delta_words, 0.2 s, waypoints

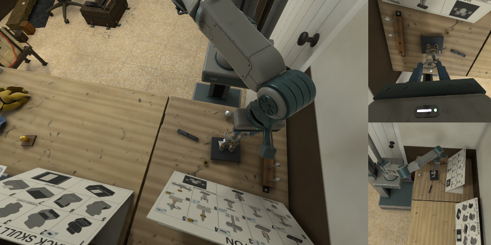R 171 476 187, 0 100 9, -100 0 1, 37. Base. Camera 1526, -2 91 42, 100 2 0

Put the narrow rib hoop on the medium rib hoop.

R left 12 down 4 away 10 cw 5 close 10 B500500500
